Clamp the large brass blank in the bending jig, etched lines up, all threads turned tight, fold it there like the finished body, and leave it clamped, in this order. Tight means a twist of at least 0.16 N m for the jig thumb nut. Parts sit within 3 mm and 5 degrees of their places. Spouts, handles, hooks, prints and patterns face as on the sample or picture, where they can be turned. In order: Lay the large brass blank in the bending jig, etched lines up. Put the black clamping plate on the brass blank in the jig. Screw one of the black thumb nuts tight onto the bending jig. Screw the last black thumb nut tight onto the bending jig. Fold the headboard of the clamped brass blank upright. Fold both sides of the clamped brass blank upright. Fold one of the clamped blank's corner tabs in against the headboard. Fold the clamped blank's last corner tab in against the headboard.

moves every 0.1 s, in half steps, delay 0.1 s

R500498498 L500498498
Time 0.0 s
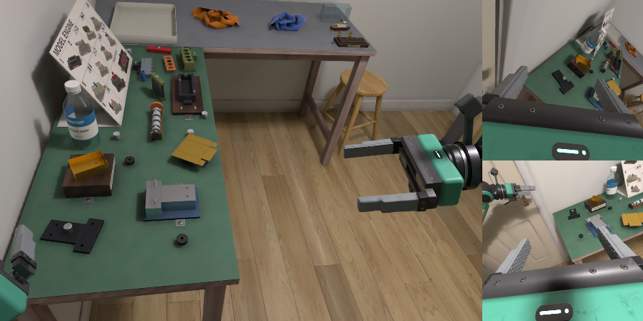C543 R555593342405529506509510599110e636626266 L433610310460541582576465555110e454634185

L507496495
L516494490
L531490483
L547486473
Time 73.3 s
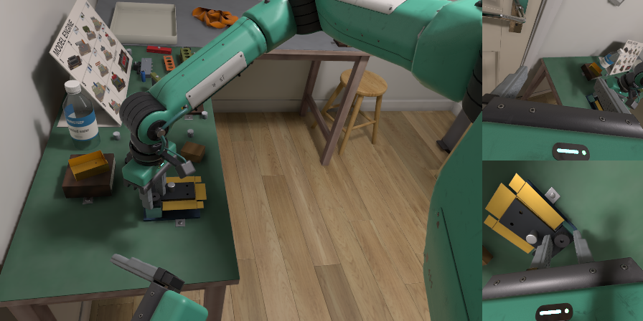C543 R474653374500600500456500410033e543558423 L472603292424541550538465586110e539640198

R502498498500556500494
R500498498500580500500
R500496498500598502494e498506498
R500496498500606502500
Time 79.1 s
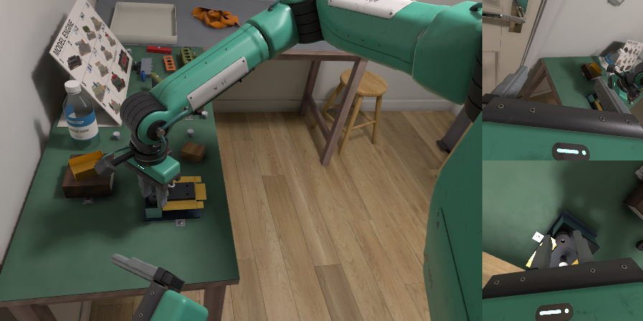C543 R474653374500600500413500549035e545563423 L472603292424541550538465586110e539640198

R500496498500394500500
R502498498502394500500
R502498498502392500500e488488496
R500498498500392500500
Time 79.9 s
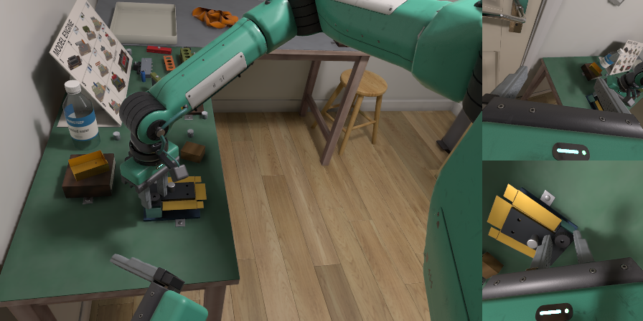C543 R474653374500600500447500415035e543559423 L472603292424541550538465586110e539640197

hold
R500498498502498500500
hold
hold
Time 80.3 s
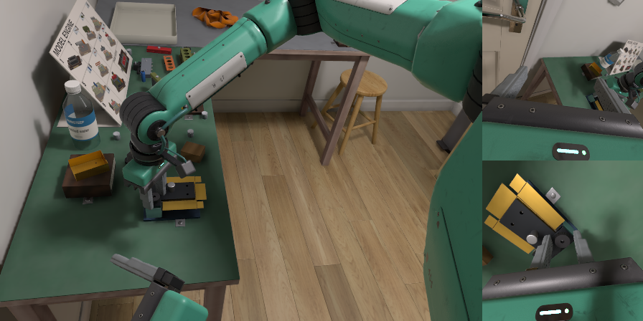C543 R474653374500600500457500410035e543559423 L472603292424541550538465586110e539640198

R502498498500504500494
R502498498500512500500
R500498498500534500494e498498500
R500496498500558502500
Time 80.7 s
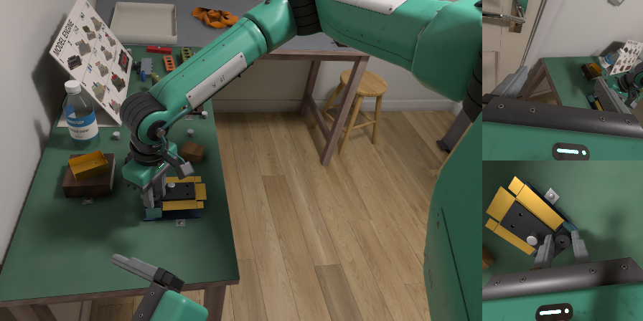C543 R474653374500600500451500413024e543559423 L472603292424541550538465586110e539640198

R500496498500580502494
R503498496500596500500
R500498498500606500500
R500498498500608502500e500508498
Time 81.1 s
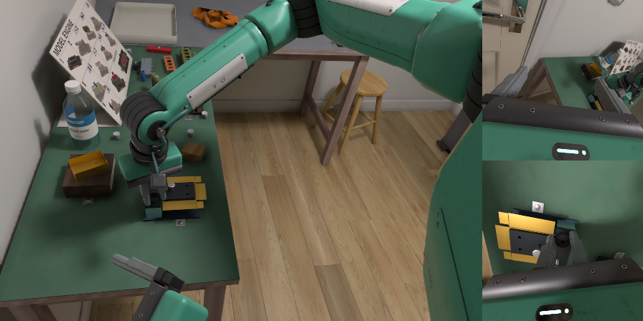C543 R474653374500600500409500459023e543560423 L472603292424541550538465586110e539640198

R502498498500608502494
R502498498500608500500
R502498500500610500500
R502498498500610502500
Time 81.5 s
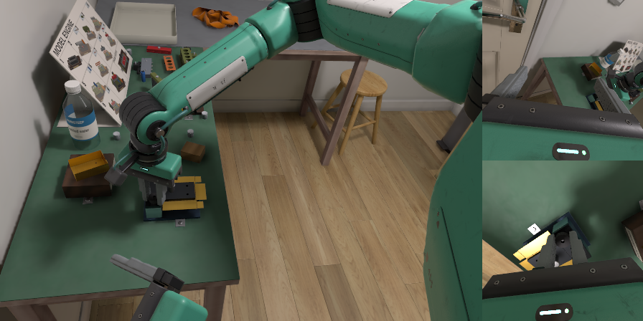C543 R473653374500600500407500537023e544562423 L472603292424541550538465586110e539639197

R502498498500610502500e500508498
R503498496500608500500
R503498496500608500500
R503498496500606500500
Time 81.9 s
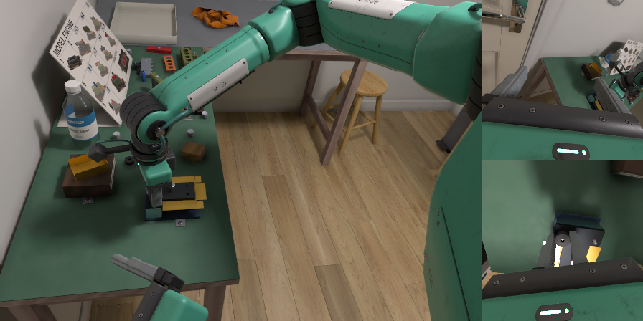C543 R473653374500600501463499593023e546564423 L472603292424541550538465586110e539639197

R503498496500590500500
R503498496500572500500
R501498496500542500500
hold
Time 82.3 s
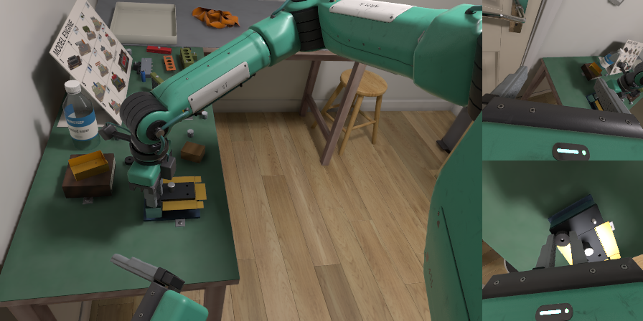C543 R474653374500600500522499598022e547567423 L472603292424541550538465586110e539639197

R500498498500502502504
hold
hold
R500498498500500500500
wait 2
R500498498500526500500e496496499
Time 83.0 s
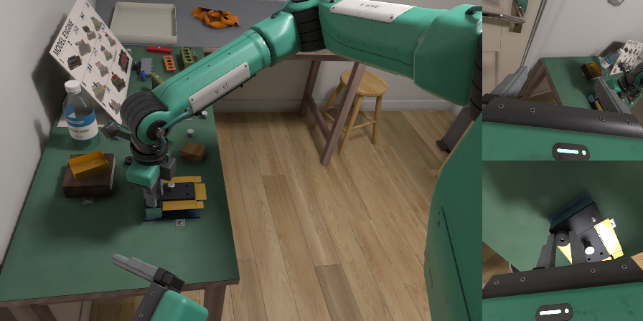C543 R474653374500600500525500597022e547567423 L473603292424541550538465586110e539639197

R500498498500556500500
R500498498500582500500
R503498496500598500500
R503498496500606500500
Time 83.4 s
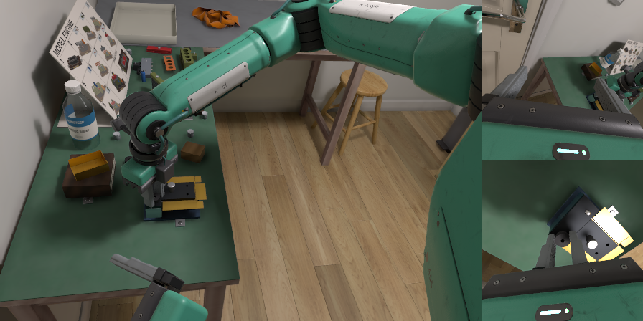C543 R474653374500600500557500582023e547568423 L472603292424541550538465586110e539639197

R503498496500606500500e502510498
R500498498500608500500
R500498500502608500500
R502498500502606500500
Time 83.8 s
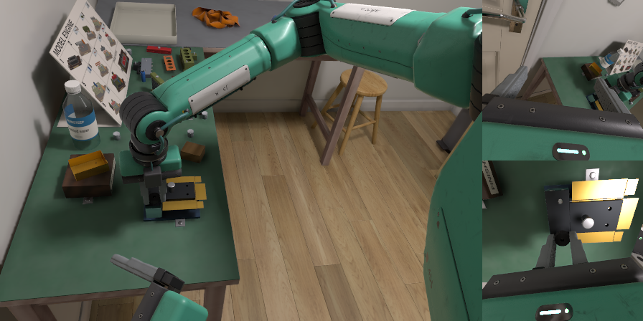C543 R474653374501600500598500518022e548571422 L472603292424541550538465586110e539640197

R502498498500604500504
R503498496500590502500e502508498
R502498498500570500500
R502498498500540500500
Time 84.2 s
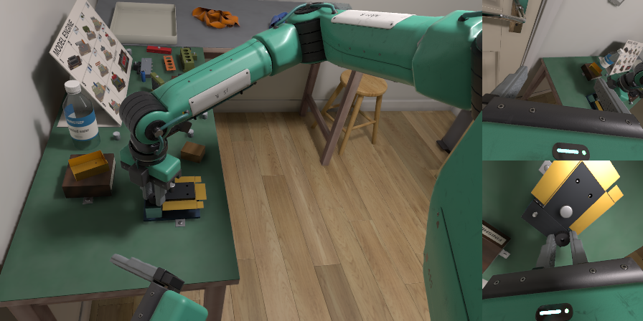C543 R473653374500600500585500447023e549573422 L472603292424541550538465586110e539640197

R502498498500514500500
hold
R502498498500500500504
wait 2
R502498498500496500513
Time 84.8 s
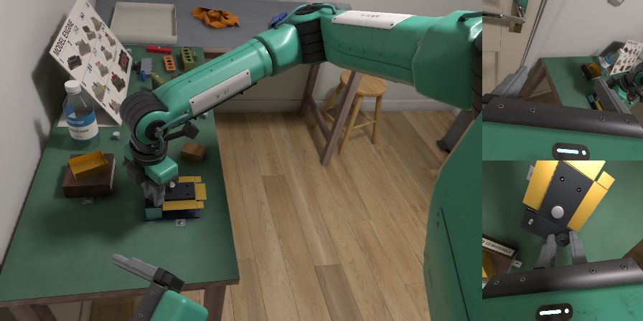C543 R473653374500600500574500433022e550574422 L472603292424541550538465586110e539640198

R502498498500488500500
R502498498500466500500
R500498498500444500500
R500498498500420500500
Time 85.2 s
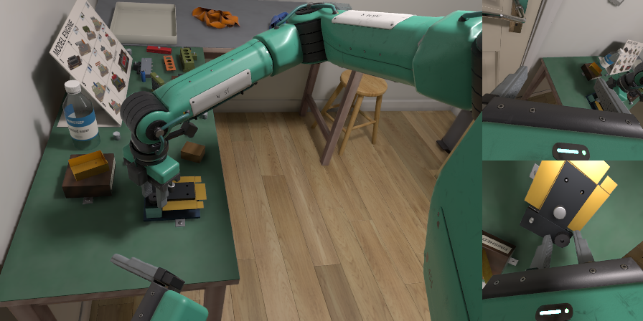C543 R474653374500600500582500443035e550573422 L473603292424541550538465586110e539640198

R501496496502402500500
R502496498502394500500e488482500
R502496498500392500500
R502498498500394500500
